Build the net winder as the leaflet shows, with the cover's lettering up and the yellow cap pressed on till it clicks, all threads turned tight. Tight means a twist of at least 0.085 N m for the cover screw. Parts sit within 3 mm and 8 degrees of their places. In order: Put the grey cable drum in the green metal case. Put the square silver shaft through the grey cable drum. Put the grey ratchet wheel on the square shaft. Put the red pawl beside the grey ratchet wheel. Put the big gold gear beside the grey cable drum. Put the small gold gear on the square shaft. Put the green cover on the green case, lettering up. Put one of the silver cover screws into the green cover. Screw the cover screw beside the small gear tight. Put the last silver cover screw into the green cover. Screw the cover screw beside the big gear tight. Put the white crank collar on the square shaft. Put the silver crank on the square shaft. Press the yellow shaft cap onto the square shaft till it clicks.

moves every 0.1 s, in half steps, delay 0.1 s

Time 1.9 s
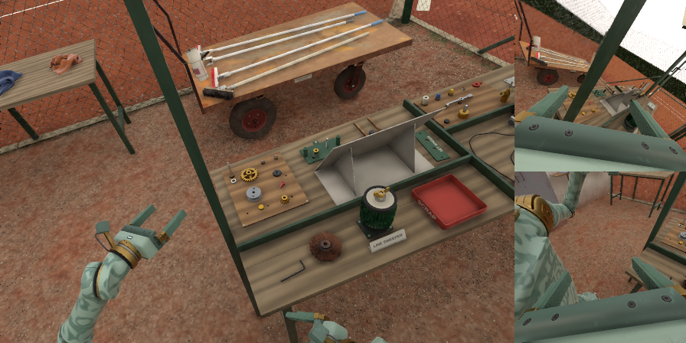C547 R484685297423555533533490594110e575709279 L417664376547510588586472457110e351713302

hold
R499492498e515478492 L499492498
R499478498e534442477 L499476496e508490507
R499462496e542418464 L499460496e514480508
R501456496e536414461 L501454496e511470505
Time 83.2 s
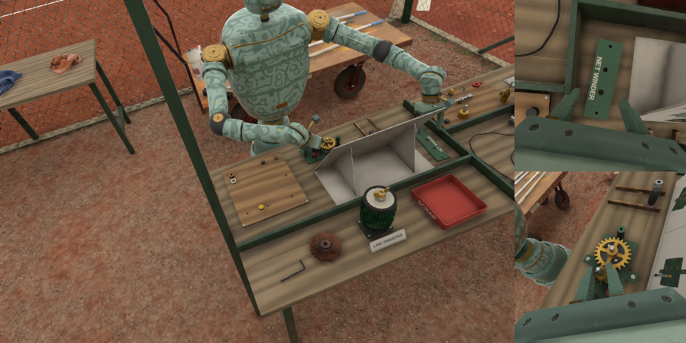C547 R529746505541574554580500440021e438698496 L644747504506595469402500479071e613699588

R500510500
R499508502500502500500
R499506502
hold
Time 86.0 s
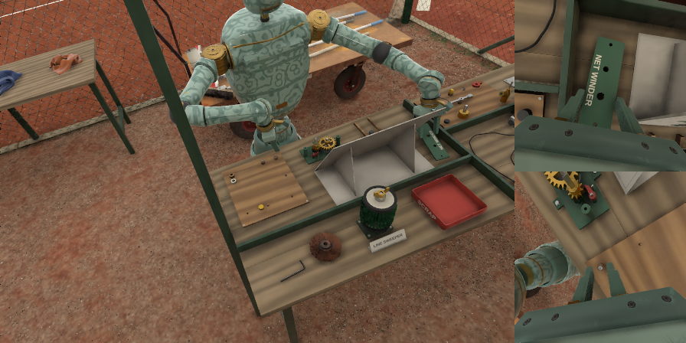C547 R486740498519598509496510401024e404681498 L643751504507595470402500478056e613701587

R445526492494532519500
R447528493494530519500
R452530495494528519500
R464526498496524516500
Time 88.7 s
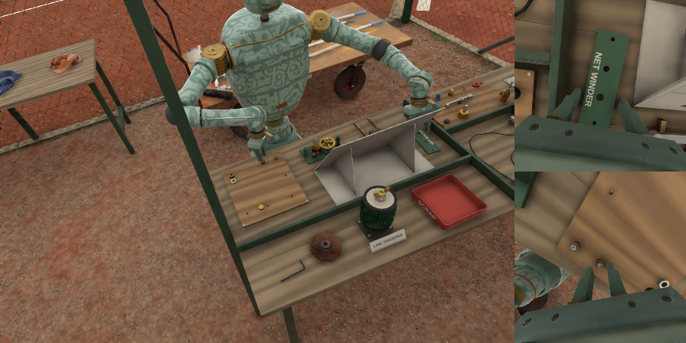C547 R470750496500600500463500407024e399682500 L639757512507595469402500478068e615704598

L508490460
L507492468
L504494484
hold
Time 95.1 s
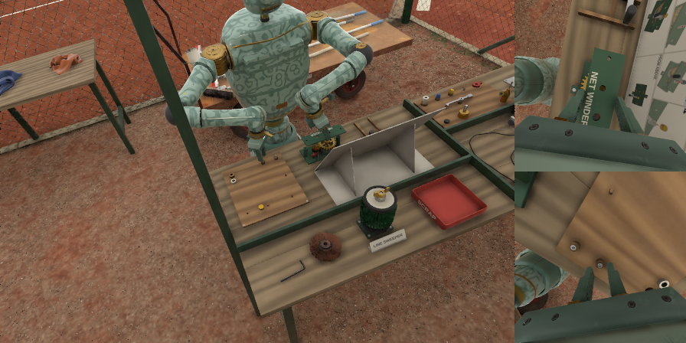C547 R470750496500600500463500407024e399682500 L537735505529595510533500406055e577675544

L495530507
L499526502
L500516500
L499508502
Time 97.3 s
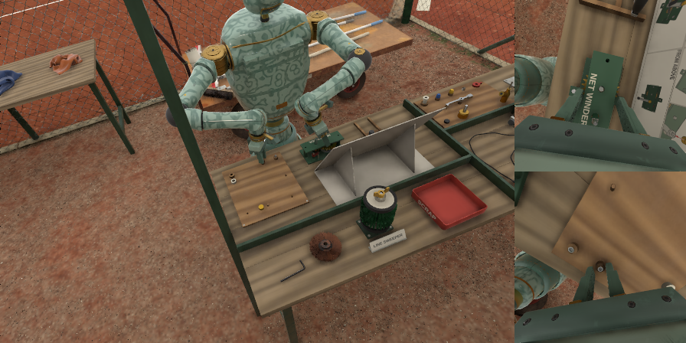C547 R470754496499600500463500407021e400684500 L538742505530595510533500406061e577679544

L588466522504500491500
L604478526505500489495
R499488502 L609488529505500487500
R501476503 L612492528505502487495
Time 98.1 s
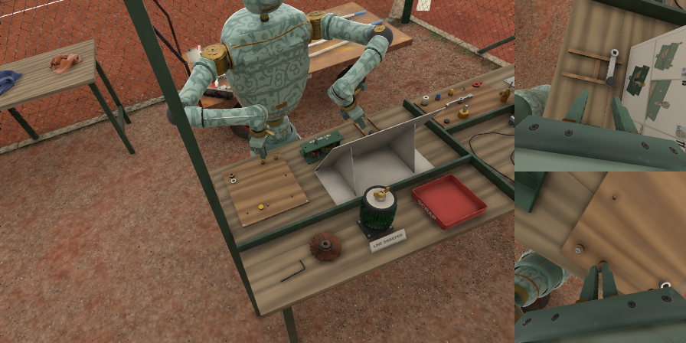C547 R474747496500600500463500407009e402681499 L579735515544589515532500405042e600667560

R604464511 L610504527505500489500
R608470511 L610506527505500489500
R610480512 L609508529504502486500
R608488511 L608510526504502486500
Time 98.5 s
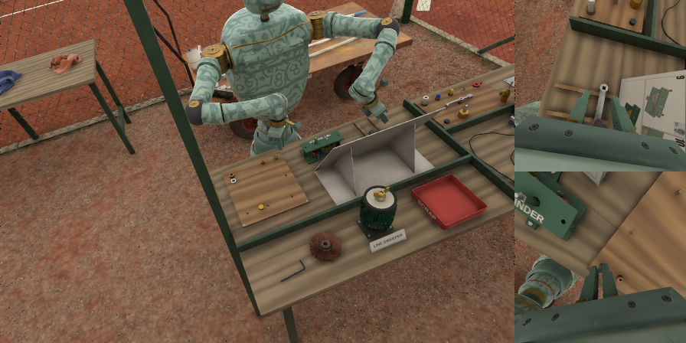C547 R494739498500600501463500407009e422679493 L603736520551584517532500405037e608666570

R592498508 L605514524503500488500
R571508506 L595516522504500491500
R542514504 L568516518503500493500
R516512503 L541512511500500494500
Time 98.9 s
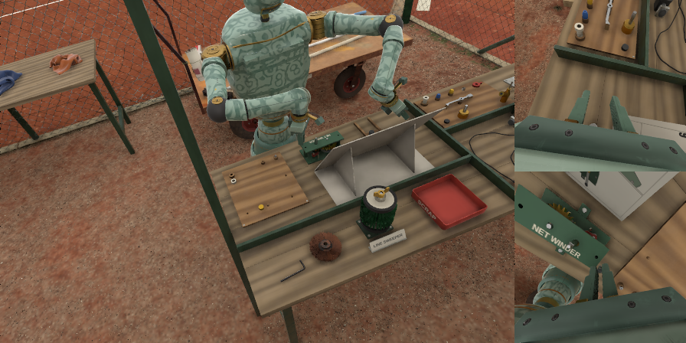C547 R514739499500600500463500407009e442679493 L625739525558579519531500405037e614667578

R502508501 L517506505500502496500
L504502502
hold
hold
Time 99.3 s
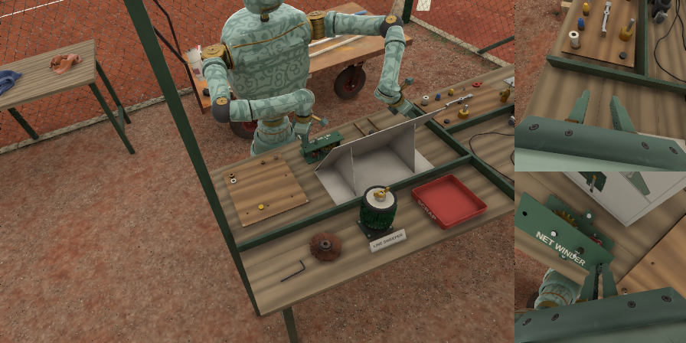C547 R516741499500600500463500407009e444680493 L631741526561577519531500405037e615669580

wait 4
L498498499
hold
hold
hold
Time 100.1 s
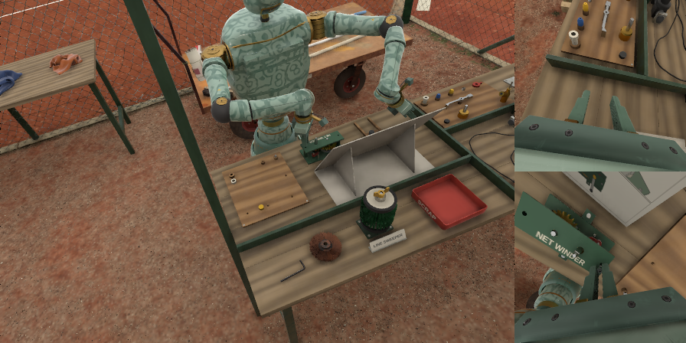C547 R516741499500600500463500407009e444680493 L631741526561577519531500405037e614669579

R500500500
R498502499
R498506499
R499510497
R500510500
R499508502
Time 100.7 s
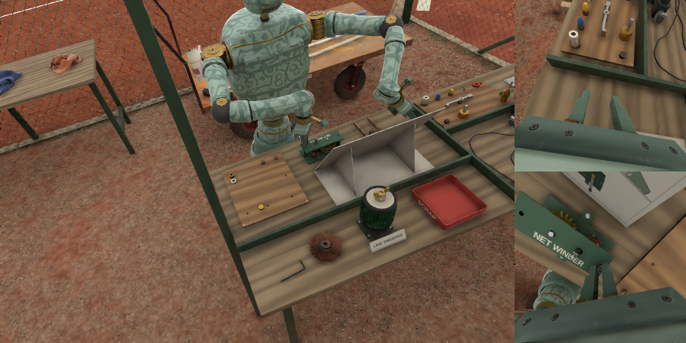C547 R516742499500600500463500407009e444681493 L631741526561577519531500405037e614669579

R499506502
R499508502
R500508500
R500500500
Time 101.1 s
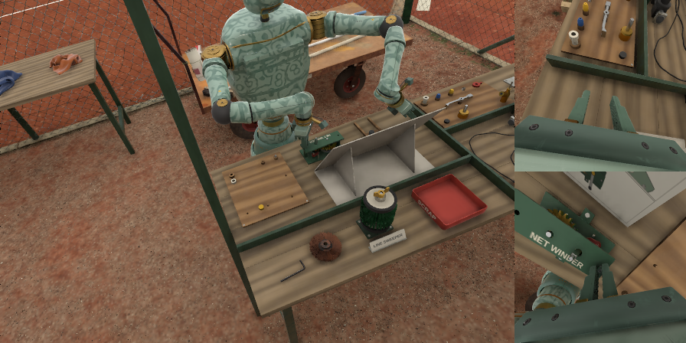C547 R516744499500600500463500407009e444682493 L631741526561577519531500405037e614669579

hold
hold
hold
hold
hold
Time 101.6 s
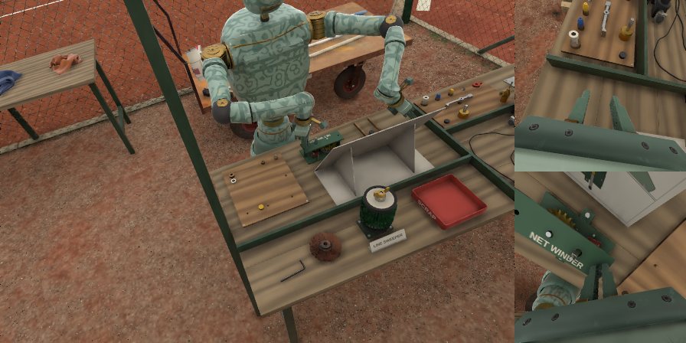C547 R516744499500600500463500407009e444682493 L631741526561577519531500405037e614669579

R498500499500506500500
R498500499500542500500
R498500499500582500500
R498500499500604500500
R498500499500608500500
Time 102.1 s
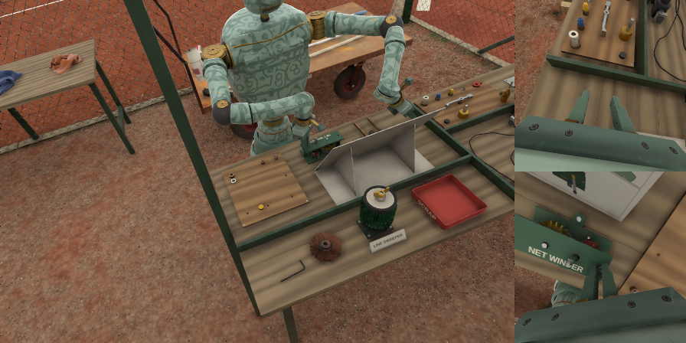C547 R516744499500600500437500422009e444684494 L631741526561577519531500405037e614669579

R498500499500608500500
R498500499500606500500
R498500499500606500500
R498500499500606500500
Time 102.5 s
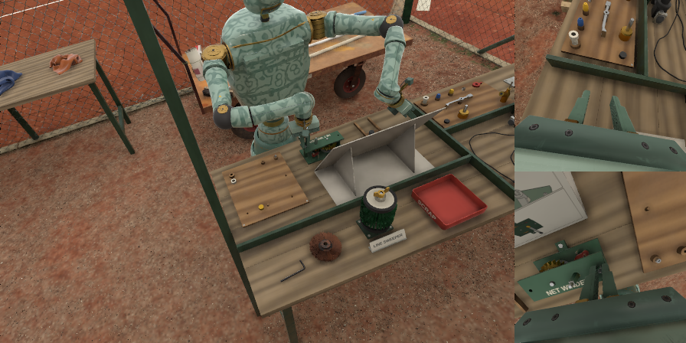C547 R516744499500600500400500499009e444691495 L631741526561577519531500405037e615669579

R498500499500608500500e502516505
R498500499500608500500e504504502
R498500499500606500500e501498498
R498500499500606500500e501496498
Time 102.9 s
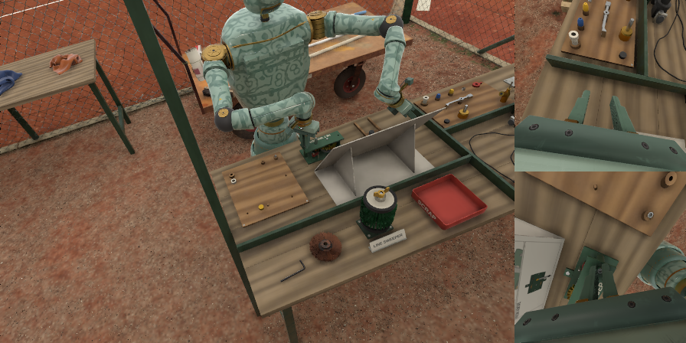C547 R516744499500600500429500571009e444693495 L631741526561577519531500405037e615669579

R498500499500606500500e500502500
R499500497500600500512
R499500497500564500500
R500500500500524500500
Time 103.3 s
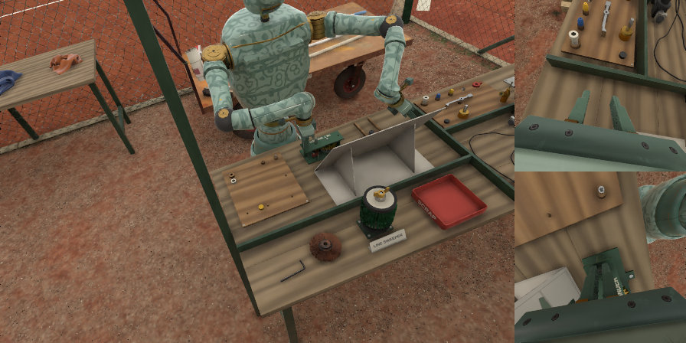C547 R516744499500600500495500600021e444695496 L631741526561577519531500405037e615669579

hold
hold
R499504502
R499508502
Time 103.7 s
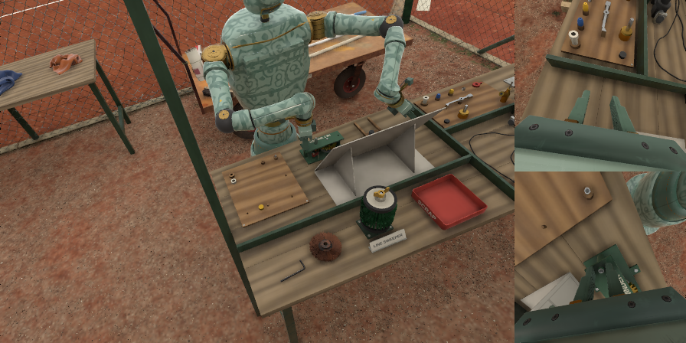C547 R516744499500600500499500600021e444695496 L631741526561577519531500405037e615669579

R500508500
R500506500
hold
R501506498
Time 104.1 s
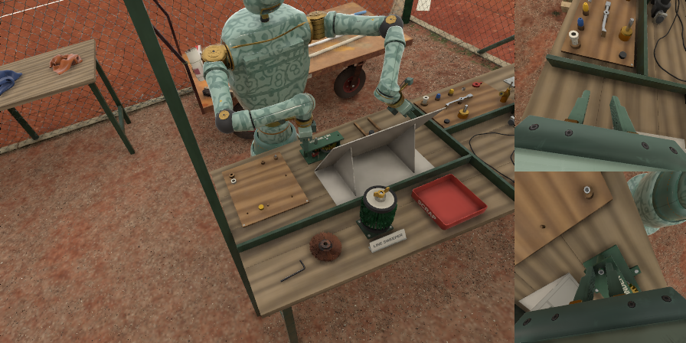C547 R516745499500600500499500600021e444695496 L631741526561577519531500405037e615669579

R502506496
R502506494
hold
hold
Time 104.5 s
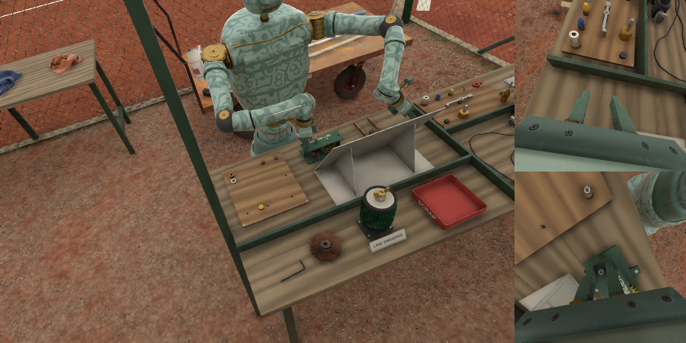C547 R516745499499600500499500600021e445695496 L631741526561577519531500405037e615669579

R502502496
R502498496498500499495
R500494500
R498488506498492499500
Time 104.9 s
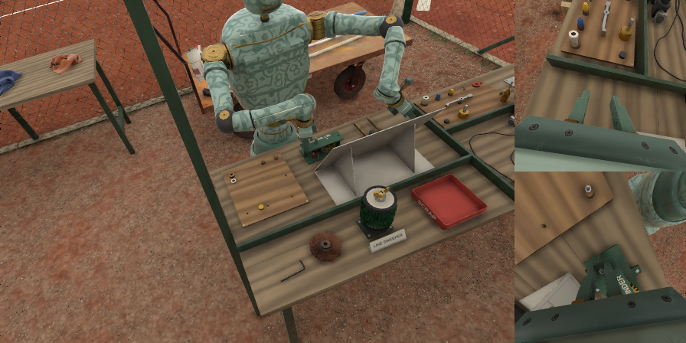C547 R516745499499600500499500600016e445695496 L631741526561577519531500405037e615669579

R496490505500454500500
R499496502500412500500
R500498500500390500500
R499498502500386500500
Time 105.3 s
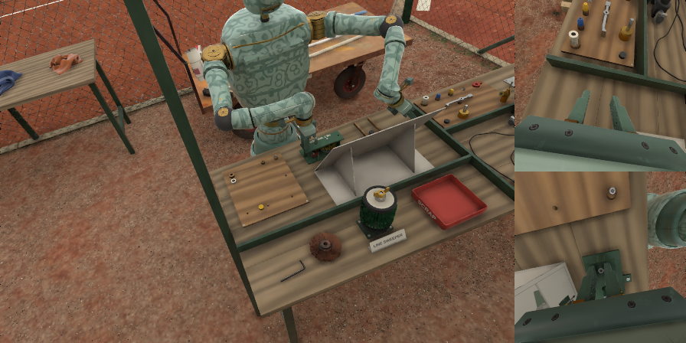C547 R516744499500600500457500590016e444692495 L631741526561577519531500405037e615669579

R499500502500386500500
R499500502500386500500
R500498500500388500500
R500498500500388500500
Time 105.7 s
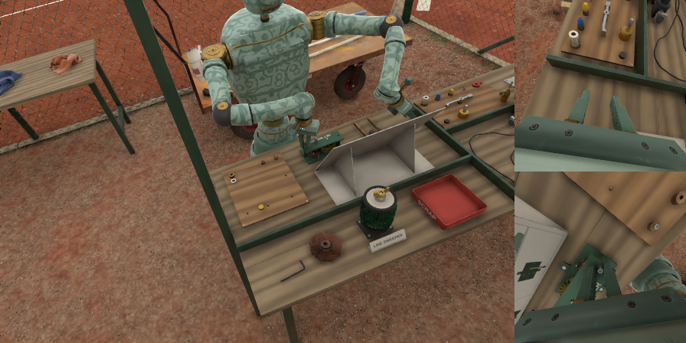C547 R516744499500600500404500528016e444685494 L631741526561577519531500405037e615669579

R499498502498386499500
R497500501498386499500
R497500501500386500500
R499498502499386502500
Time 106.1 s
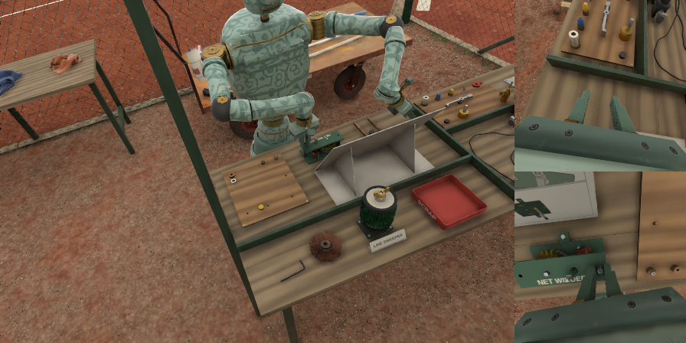C547 R516744499500600500415500448016e445679493 L631741526561577519531500405037e615669579

R500498500499386502500
R499498502500388500500
R499498502500388500500
R499498502500386500500
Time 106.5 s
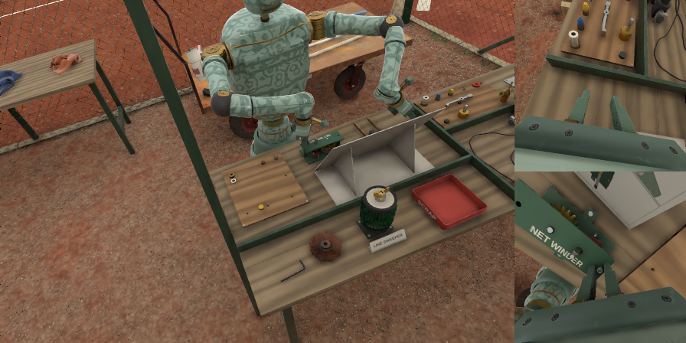C547 R516744499500600500481500402016e446673493 L631741526561577519531500405037e615669579

R500500500500386500500
R500500500500386500500
R499500502500386500500
R499498502500386500500
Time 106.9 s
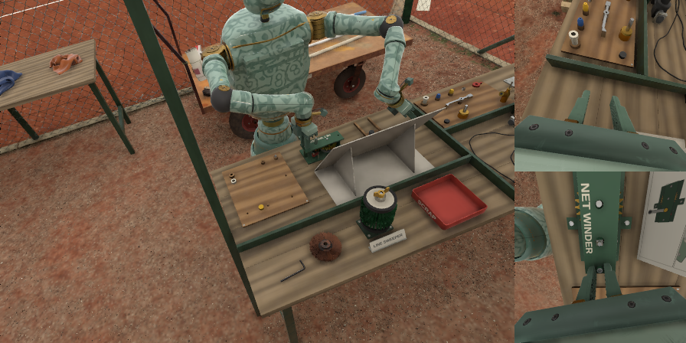C547 R516744499500600500568500427016e447667493 L631741526561577519531500405037e615669579

R500498500500388500500
R500498500499386502500
R499500502499386502500
R499498502500386500500
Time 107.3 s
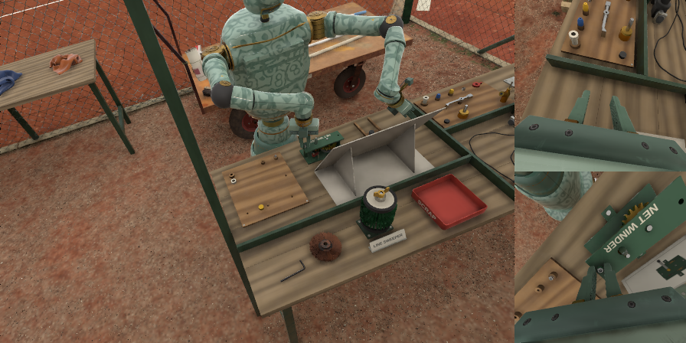C547 R516744499500600500600500502016e449663494 L631741526561577519531500405037e615669579

R499500502500386500500
R500498500500394500500
R500500500500434500500
R499500502500476500500
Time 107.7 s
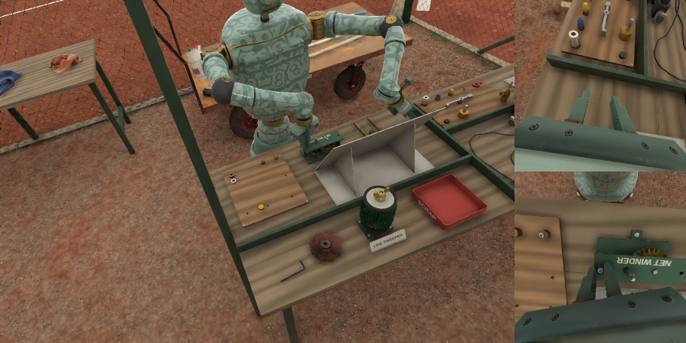C547 R516744499500600500576500566016e449661494 L631741526561577519531500405037e615669579

hold
R499498502500500500484
hold
hold
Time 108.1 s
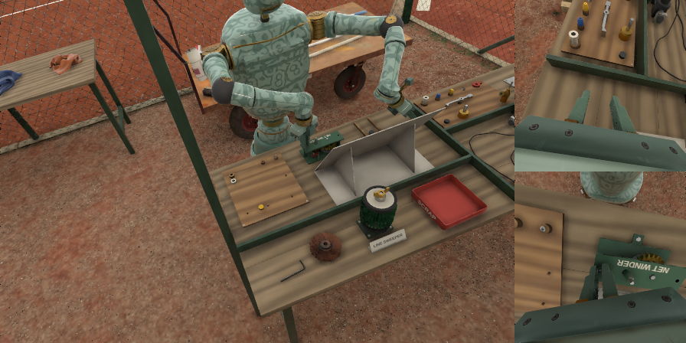C547 R516744499500600500574500567008e449661495 L631741526561577519531500405037e615669579

hold
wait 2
R500498500500544500500
R500498500500590500500e493514497
R500498500500610500500
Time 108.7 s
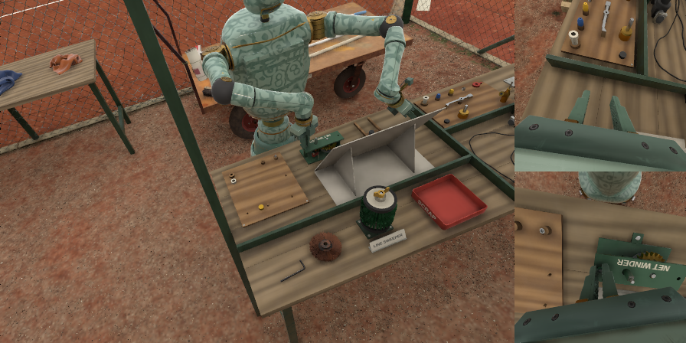C547 R516744499500600500582500558008e449661494 L631741526561577519531500405037e615669579

R498498499500610500500
R500498500500610500500
R500498500500610500500
R500498500499610497500
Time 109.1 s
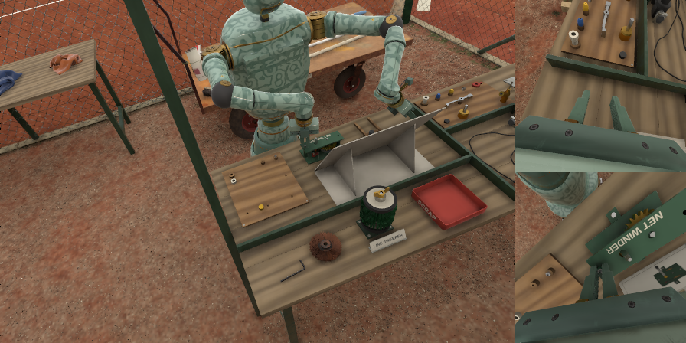C547 R516744499499600500596501471008e448666494 L631741526561577519531500405037e614669579

R498498499499610497500
R498498499500610500500
R498498499500610500500
R500498500500610500500e494526498
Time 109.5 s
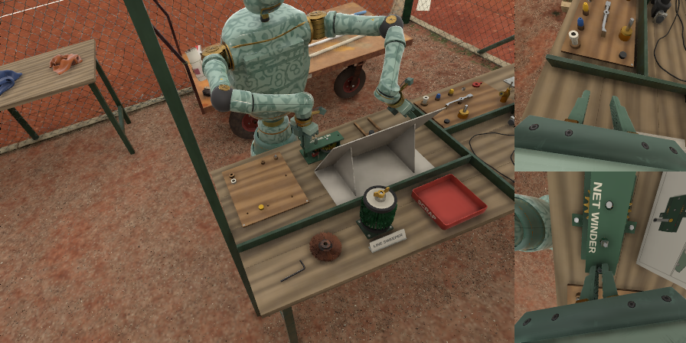C547 R516744499500600500545500411008e447669493 L631741526561577519531500405037e614669579

R498498499500610500500
R498498499500610500500
R498498499500610500500
R498498499500610500500
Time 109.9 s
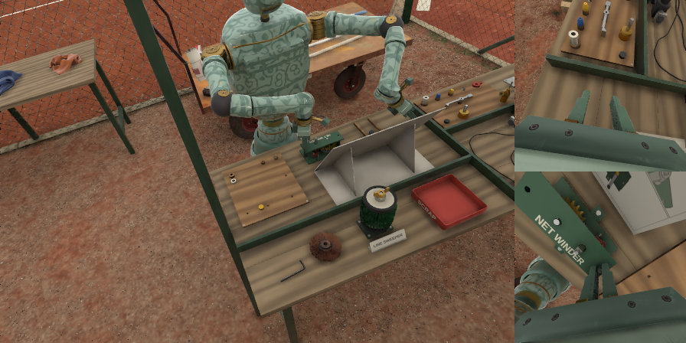C547 R516744499500600500467500406008e446675493 L631741526561577519531500405037e615669579

R498498499500610500500
R498498499500610500500
R498498499498610499500
R498498499500610500500
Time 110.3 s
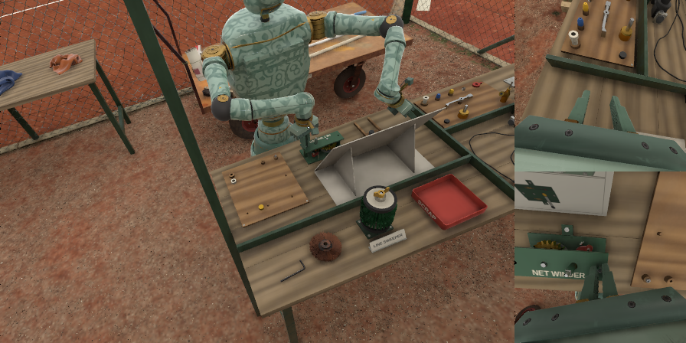C547 R516744499500600500409500459008e445679493 L631741526561577519531500405037e615669579

R498498499500610500500
R498498499500610500500
R498498499500610500500
R498498499500610500500
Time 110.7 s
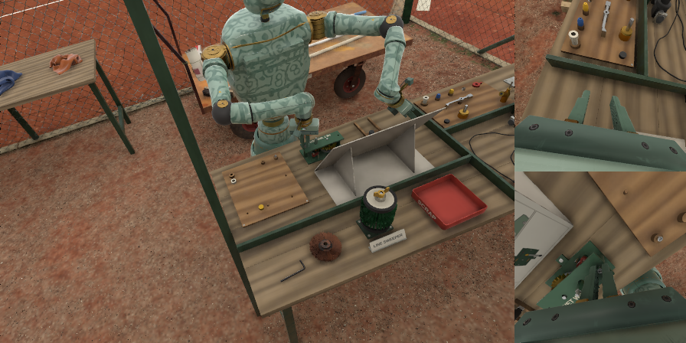C547 R516744499500600500407500538008e444685494 L631741526561577519531500405037e615669579

R498498499500610500500e497536507
R499498497500610500500
R499498497500604500510
R499498497500566500507
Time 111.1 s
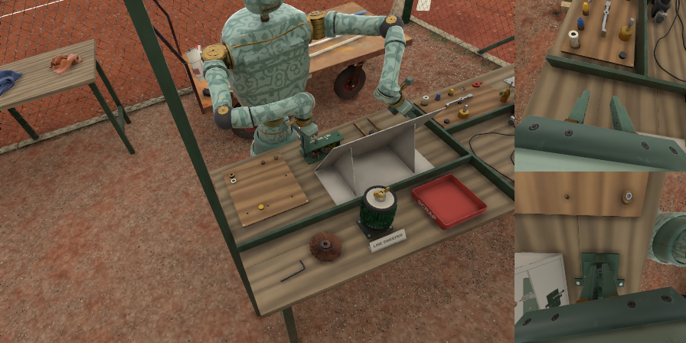C547 R516744499500600500463500593008e444692495 L631741526561577519531500405037e614669579

R500498500500524500500
hold
R500500504500492500500
R499498502500452500500
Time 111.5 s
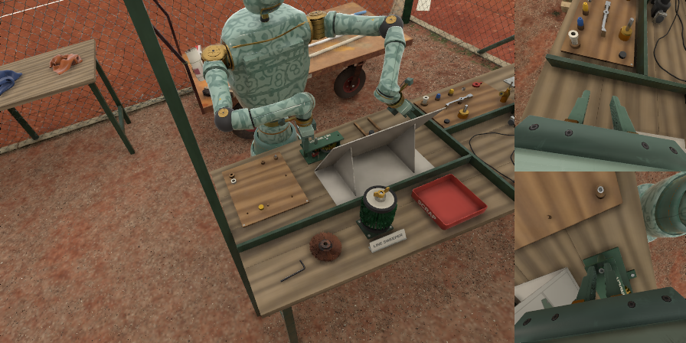C547 R516744499500600500482500598015e444693495 L631741526561577519531500405037e614669579

R497498501500410500500
R500498500498390499500
R499500502498388499500
R499498502500388500500
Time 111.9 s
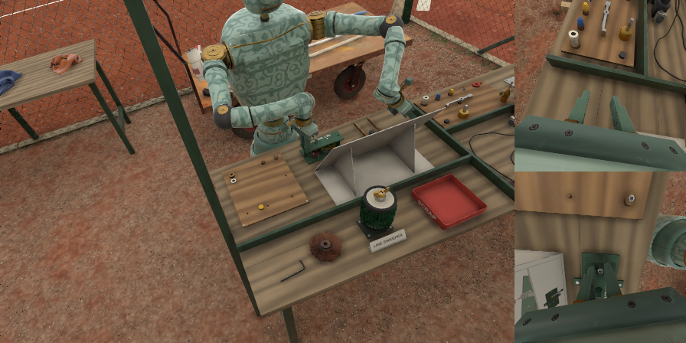C547 R516744499500600500434500575015e444688494 L631741526561577519531500405037e614669579

R500498500500386500500
R500498500500386500500
R499498502500386500500
R499498502500386500500
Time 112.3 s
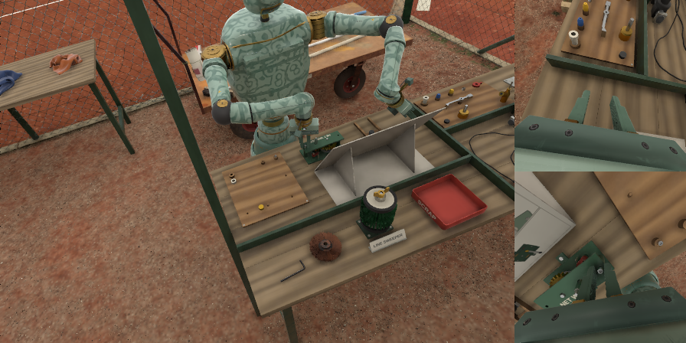C547 R516744499500600500400500491015e445680493 L631741526561577519531500405037e614669579

R499500502500386500500
R500500500498386499500
R500498500498386499500
R499498502499388502500
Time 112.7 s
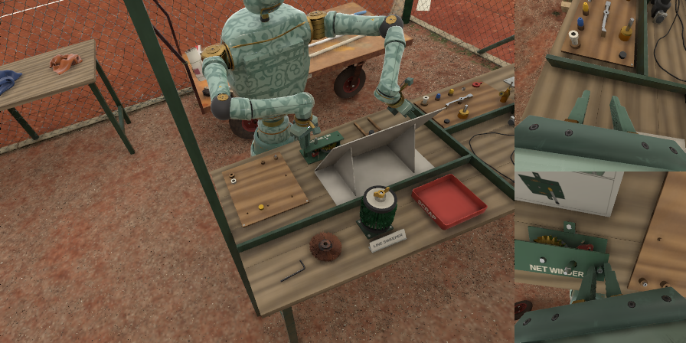C547 R516744499500600500432500427015e445676493 L631741526561577519531500405037e614669579

R499498502499388502500
R499498502500386500500
R499498502500386500500
R500498500500386500500
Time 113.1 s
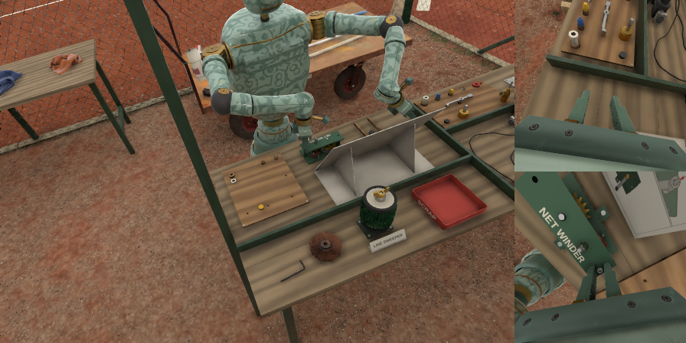C547 R516744499500600499519500402015e447669493 L631741526561577519531500405037e614669579

R500500500500386500500
R500500500500386500500
R499500502500386500500
R499498502500388500500
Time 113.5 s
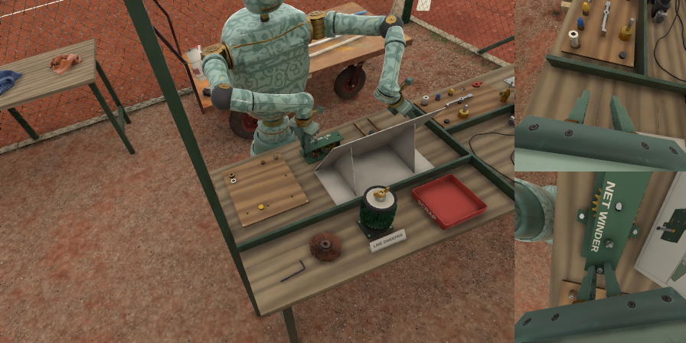C547 R516744499500600500585500448015e448665494 L631741526561577519531500405037e614669579

R499498502499388502500
R500498500499386502500
R499500502500386500500
R499498502500386500500
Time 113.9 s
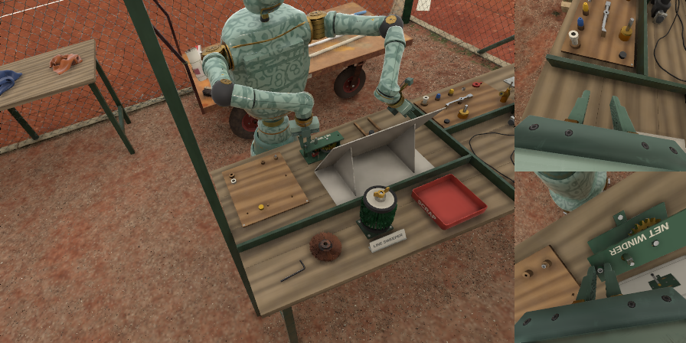C547 R516744499500600500598500518015e449662494 L631741526561577519531500405037e614669579

R500498500500394500500
R500498500500432500500
hold
hold
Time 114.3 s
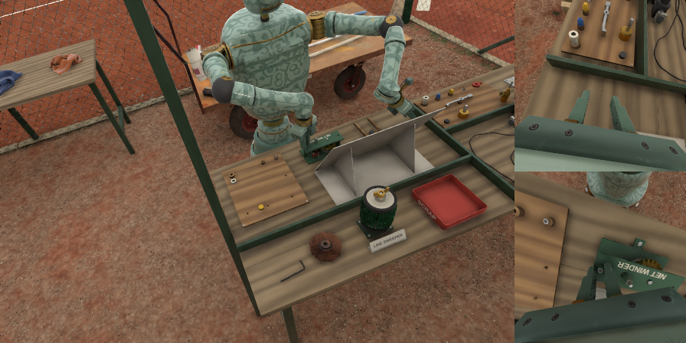C547 R516744499500600500563500577015e450660495 L631741526561577519531500405037e614669579

R499500502500500500485
hold
hold
hold
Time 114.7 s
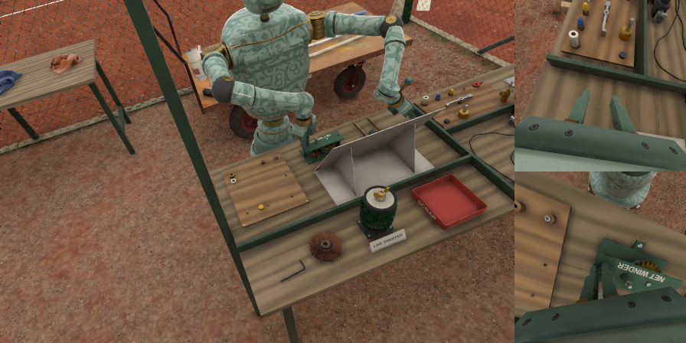C547 R516744499500600500562500579008e450660495 L631741526561577519531500405037e614669579

hold
hold
R498500499500548500500e499514497
R498500499500594500500
R498500499500612500500
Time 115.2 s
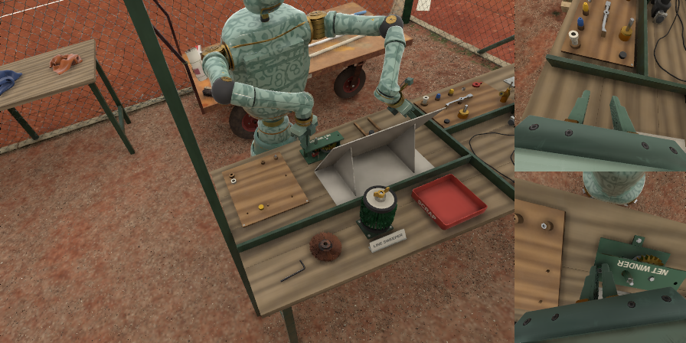C547 R516744499500600500584500554008e449662494 L631741526561577519531500405037e614669579

R500500500500612500500
R500500500500614500500
R500500500501614498500
R500500500501614498500
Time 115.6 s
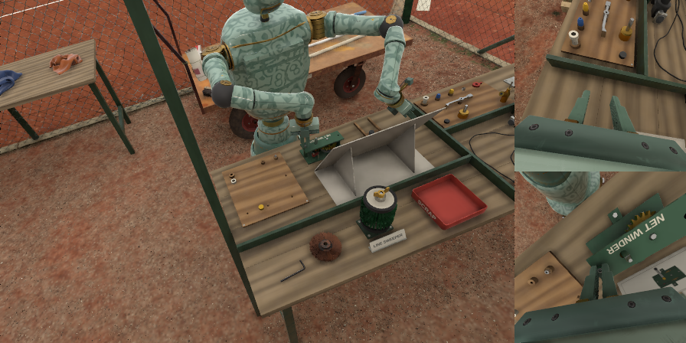C547 R516744499499600500599501485008e449664494 L631741526561577519531500405037e614669579

R500500500500614500500
R500500500500614500500
R500500500498614499500
R500500500498614499500
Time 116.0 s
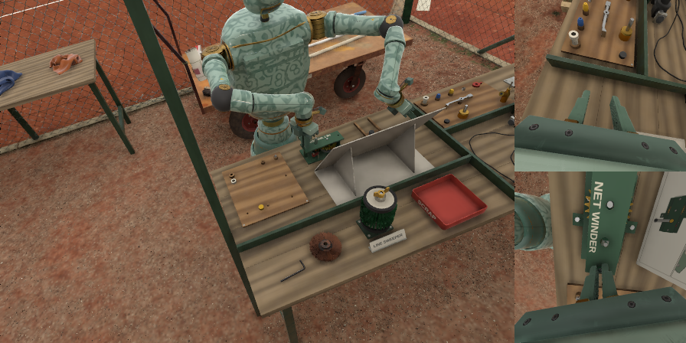C547 R516744499500600500546500411008e447668493 L631741526561577519531500405037e614669579

R500500500501614498500
R500500500501614498500
R500500500500614500500e492528499
R500500500500614500500
